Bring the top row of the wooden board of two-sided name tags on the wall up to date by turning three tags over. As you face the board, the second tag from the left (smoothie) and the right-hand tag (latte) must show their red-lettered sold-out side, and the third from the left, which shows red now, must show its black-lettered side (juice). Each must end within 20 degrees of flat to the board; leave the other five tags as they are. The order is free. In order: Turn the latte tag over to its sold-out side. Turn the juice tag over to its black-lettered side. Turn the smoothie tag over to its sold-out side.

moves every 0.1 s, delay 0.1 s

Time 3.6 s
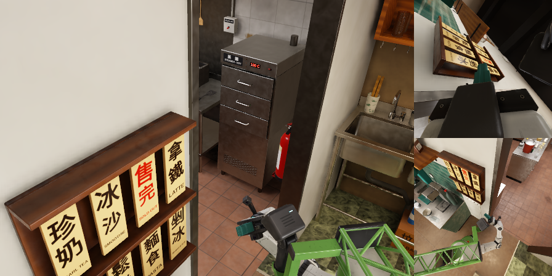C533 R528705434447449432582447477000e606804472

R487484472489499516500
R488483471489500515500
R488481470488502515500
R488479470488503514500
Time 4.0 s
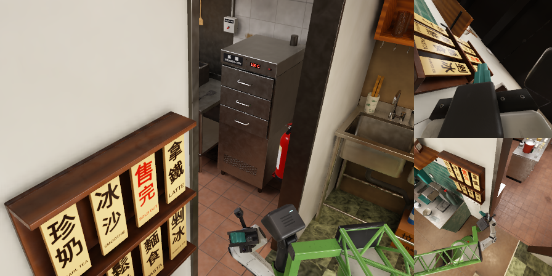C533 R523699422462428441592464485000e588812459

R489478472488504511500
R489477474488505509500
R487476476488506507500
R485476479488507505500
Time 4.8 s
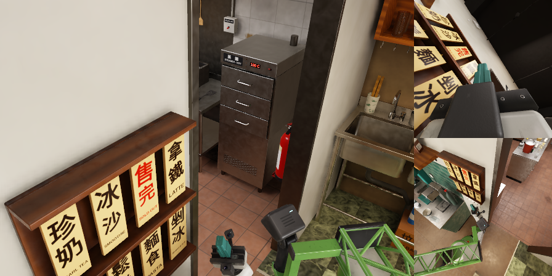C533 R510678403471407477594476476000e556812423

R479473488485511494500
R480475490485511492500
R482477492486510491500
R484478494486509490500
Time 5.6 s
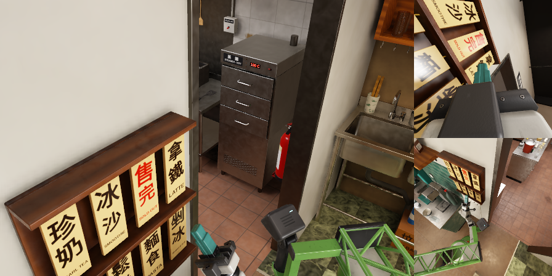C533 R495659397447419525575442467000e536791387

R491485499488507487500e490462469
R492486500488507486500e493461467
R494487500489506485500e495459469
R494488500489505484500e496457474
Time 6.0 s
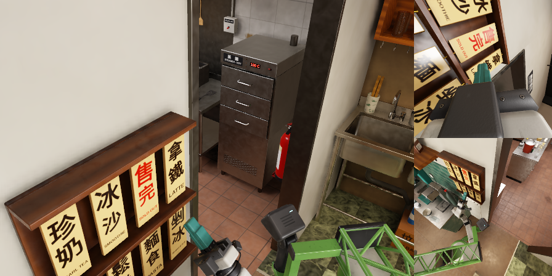C533 R491653396437436544558423473000e532775374

R496489501490504484500e498456476
R497489501490503484500
R498490502490502483500
R499491503491502483500
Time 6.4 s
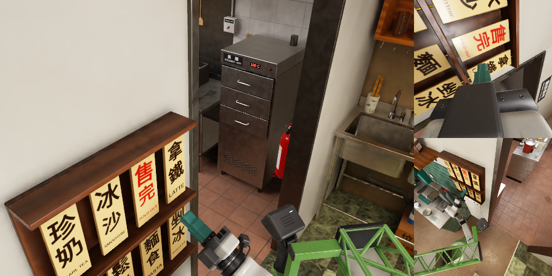C533 R489648397427460555537409482000e531757364

R500492503492501483500
R501492503492500483500
R502493502493500485500
R502495502495500489500
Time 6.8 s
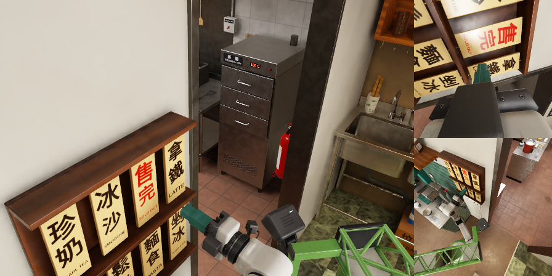C533 R489645398421486560513401493000e533738358

R501498501497500493500
hold
hold
R499499502
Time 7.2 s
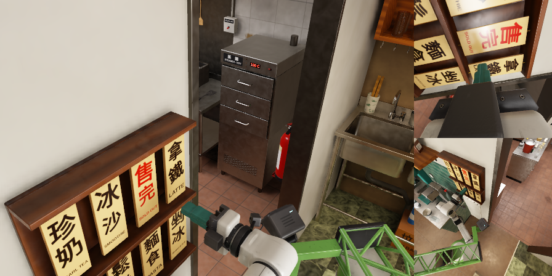C533 R490644399420495560504400497000e535729356

R494500511
R487500520500501500500
R481501526e493501513
R478500526500501500500
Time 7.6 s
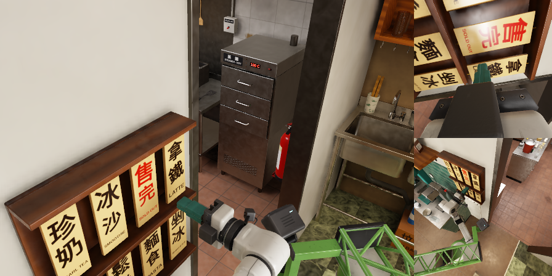C533 R486644404421495561504400497000e533729359

R479501521
R482501517
R484500514
R486500515
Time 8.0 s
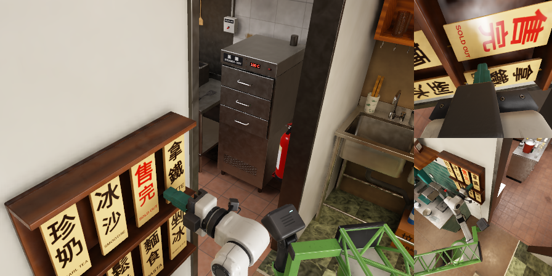C533 R477645413421495561504400497000e531729365

R489500517
R491500521
R497500521
R502500517
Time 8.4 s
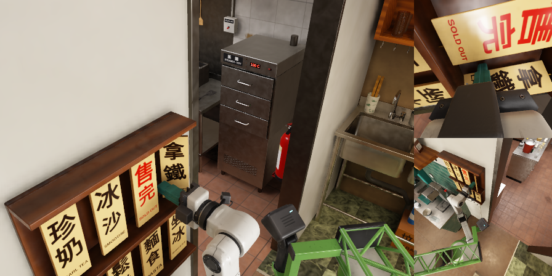C533 R473645419421495561504400497000e529729369

R513500503500501501500e502502494
R524500487
R533499476
R534499474
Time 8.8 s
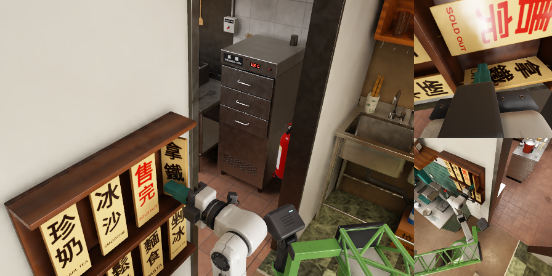C533 R480645417421494561505400497000e529729367

R530500486
R527499502
R526499522e500493503
R525499534e498491508
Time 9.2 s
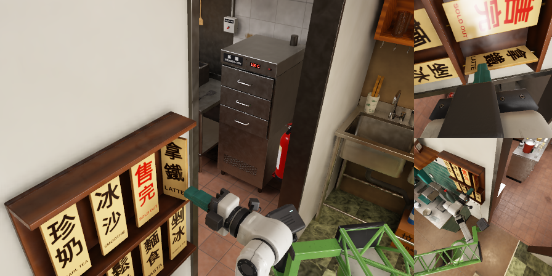C533 R492644414421494561505400497000e532729363

R514500534e496493512
R500500527e496495512
R490500518
R485500507
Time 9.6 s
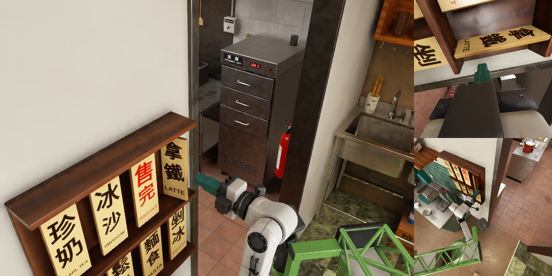C533 R496645427421495561504400497000e530726367

R485500488
R486500472
R487499472
R485499481
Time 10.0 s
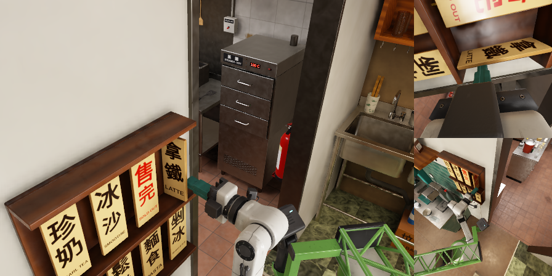C533 R490645422422495562504400497000e530728367

R482500487
R481500492
R483500496e500499500
R485500498e500499500
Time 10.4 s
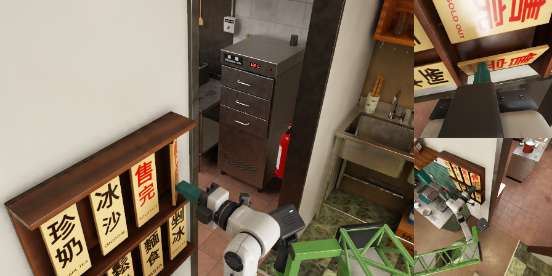C533 R485644418422494562505400497000e530729366

R488501499
R491501501
R493501501
hold
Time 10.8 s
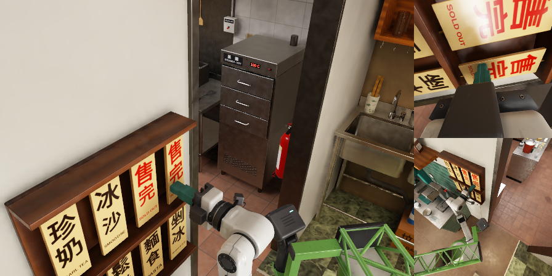C533 R482644418422494562505400497000e530729366

hold
hold
R501501496
R505501490
R507500481
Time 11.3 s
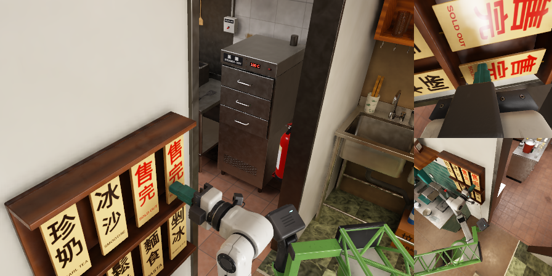C533 R481645417421494562505400497000e530729366

R504499476
R493499478
R483500486e502499496
R480500498
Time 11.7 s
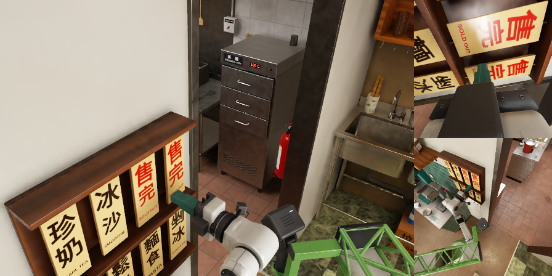C533 R482644408421494561505400497000e531730363

R481499508
R483500513
R483500511
R480500508
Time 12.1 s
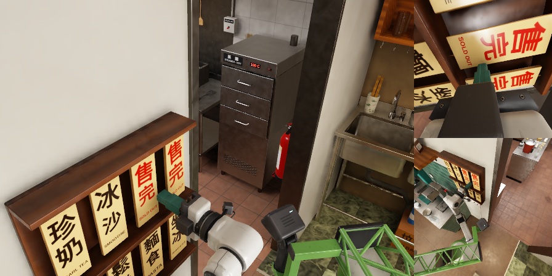C533 R474645410422495562504400497000e531729365

R476500505
R478501500
R484501495
R500501488
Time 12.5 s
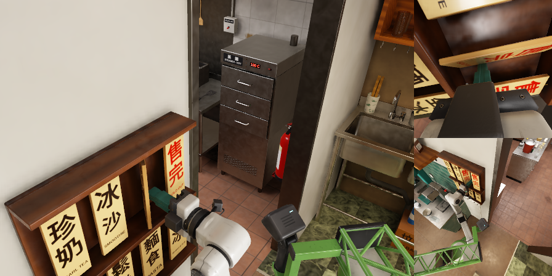C533 R467644412422495562505400497000e530728368

R517501480e506502483
R530500473
R533499473
R520500474
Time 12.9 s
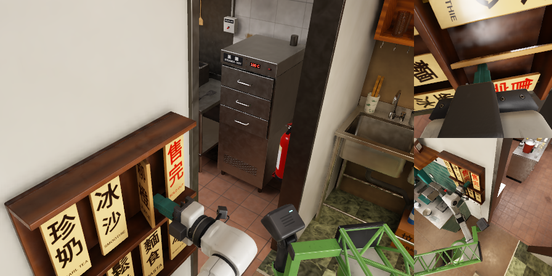C533 R473644404421494561505400497000e531729363

R504499473
R485500470
R473500468
R470500479
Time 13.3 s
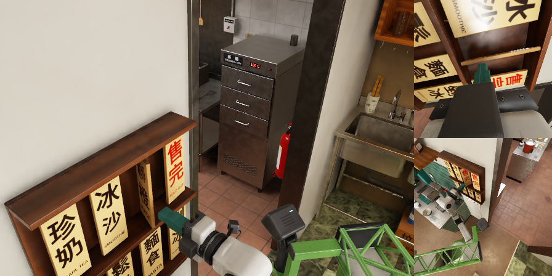C533 R475645393421495562505400497000e534730358

R474499494
R481500507
R490500513e498498504
R509499518
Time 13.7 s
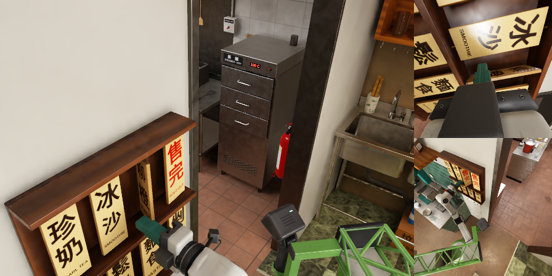C533 R465645388422495562504400497000e533727360

R525499520
R523500520
R514500522
R508500523
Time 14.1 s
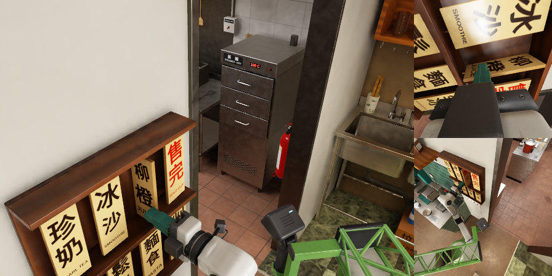C533 R470645395420494560505400496000e533729360

R503500524
R500500521
R498500519
R496500514
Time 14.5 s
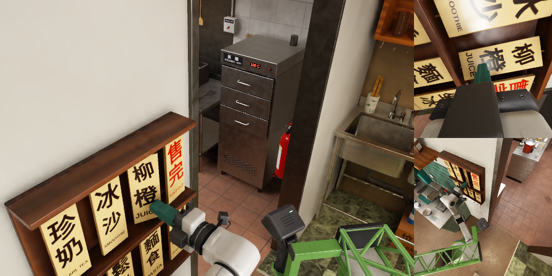C533 R471645401421494560505400497000e532729362

R495500511
R495500509
R495500508
R495501506
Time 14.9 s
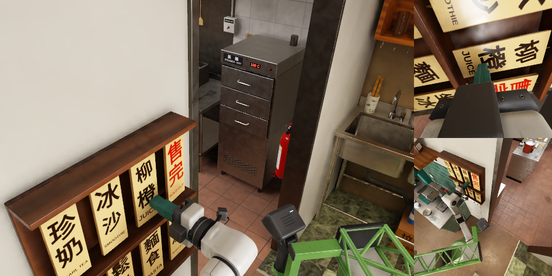C533 R471644405421494561505400497000e531729364

hold
hold
R501501498
R506501489
R507500477e506501487
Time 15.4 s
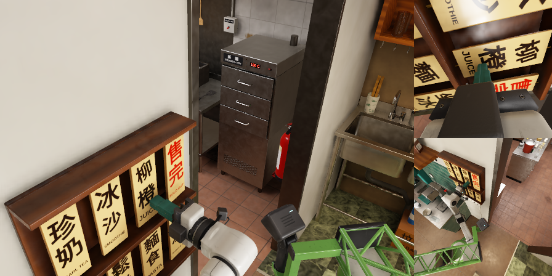C533 R471645404421495561504400497000e531729364

R502499469e508498484
R489499466
R479500466
R474500466
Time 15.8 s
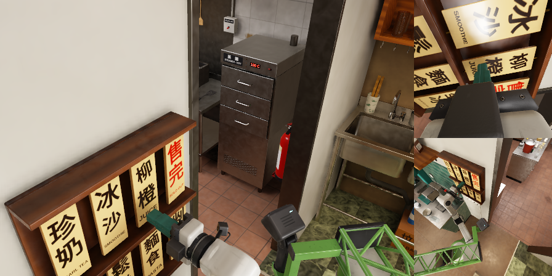C533 R469644391421495562504400497000e534729359

R473500466
R473500466
R474500467
R474499473
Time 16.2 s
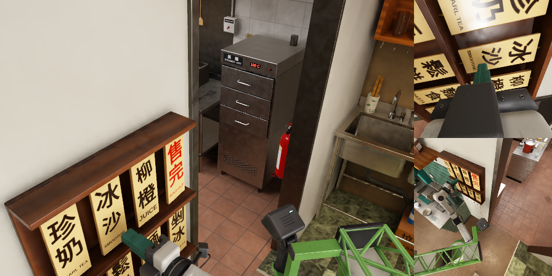C533 R458645377422495562504400497000e536723357

R474499482
R477500496
R481499508
R483499514
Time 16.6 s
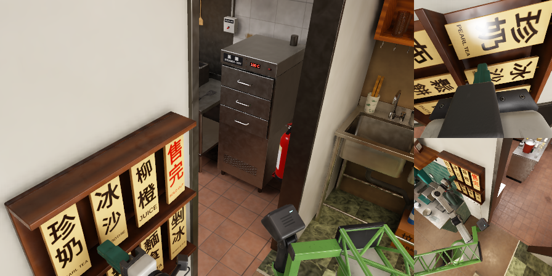C533 R448645371422495562504400497000e538714358

R486499515
R489500518
R491500522
R496500522
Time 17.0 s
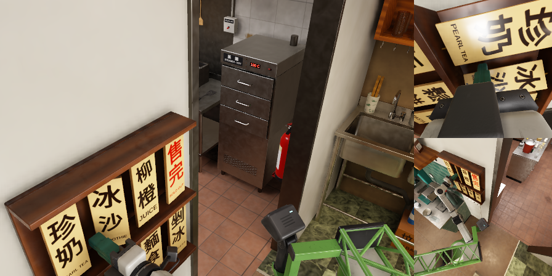C533 R443645376421494561505400497000e537711362

R502500518
R512500503
R523500487
R533499475e507512476
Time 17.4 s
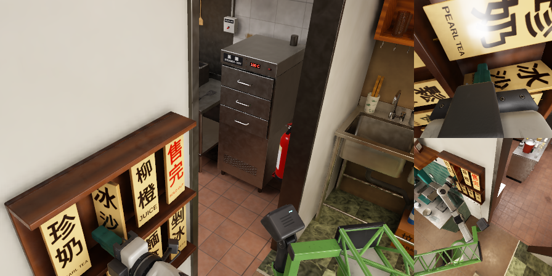C533 R445645380421494561505400497000e535715364

R534499474e509513476
R531500487
R527500503
R526500521
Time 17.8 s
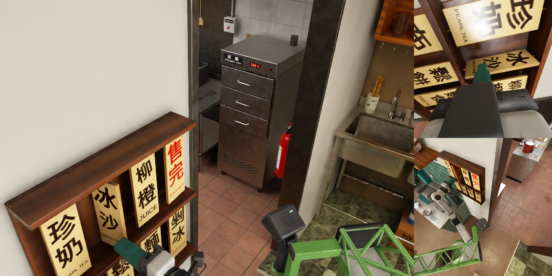C533 R458644372421494561505400497000e538720355

R525500534
R513500535
R500500528
R490499518
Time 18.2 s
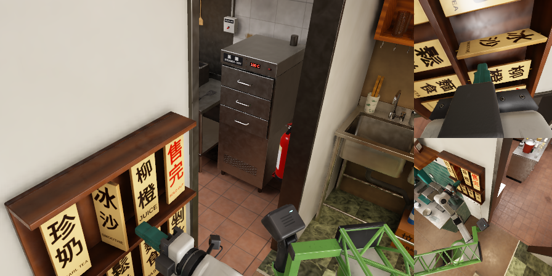C533 R466645385421494561505400497000e535727357

R486500507
R485499488
R486500472
R487500472
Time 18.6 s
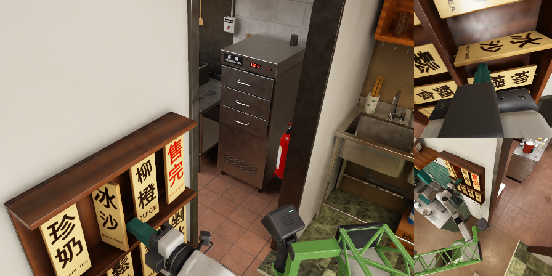C533 R460645384421495562504400497000e534725360

R485500482
R482500488
R481500493
R484500497
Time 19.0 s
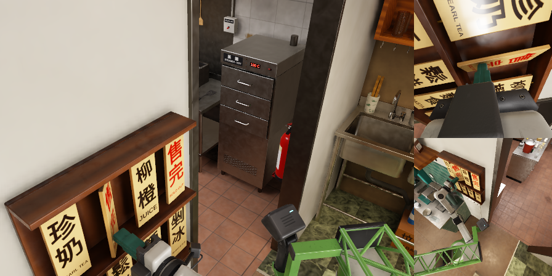C533 R454644378422495562505400497000e536721359

R486501499
R489501501
R491501502
hold
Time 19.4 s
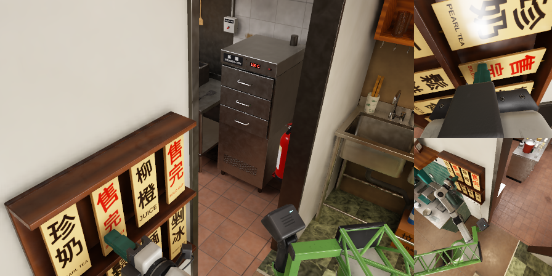C533 R450644377422494562505400497000e536718360

hold
hold
R505501495
R515501487500500499540
R527500479500500500540e508509480
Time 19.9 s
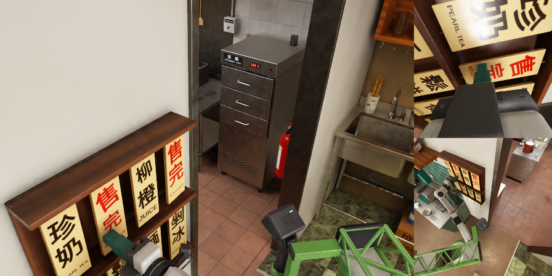C533 R450645377421495562504400497000e536718360

R533499475500500500540
R536500472500500500540
R537499472500500500540
R531500476500500500540
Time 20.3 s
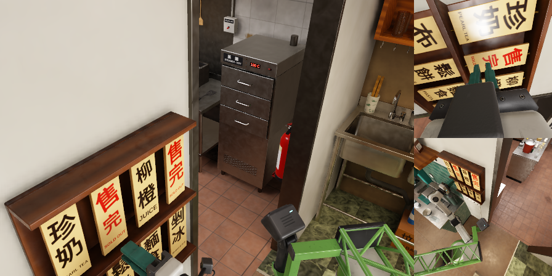C533 R463645367421495561504400497018e540722351

R523500482500501500540
R512500491500501500540
R504499497500500500540
R500499500500500500540
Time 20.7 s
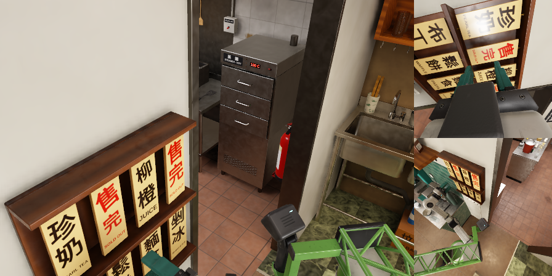C533 R473645359421494562504400497054e543724346

hold
R500500500
hold
hold
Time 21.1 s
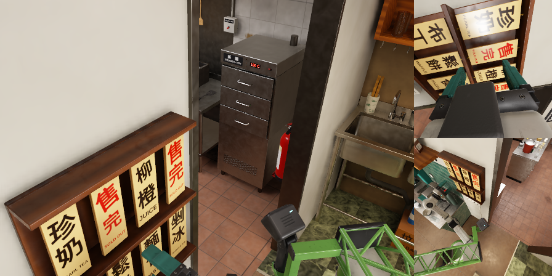C533 R473644359421495562504400497090e543723346

hold
hold
hold
hold
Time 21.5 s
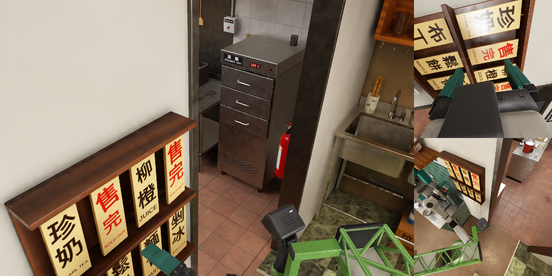C533 R473645359421495562504400497094e543723346

hold
hold
hold
hold
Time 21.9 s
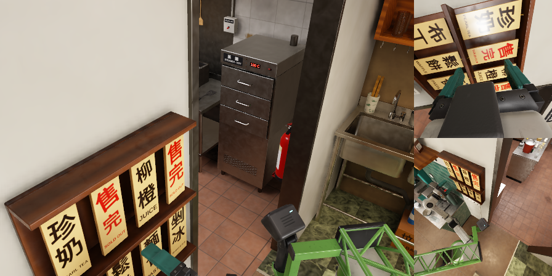C533 R473645359421495562504400497094e543723346

done
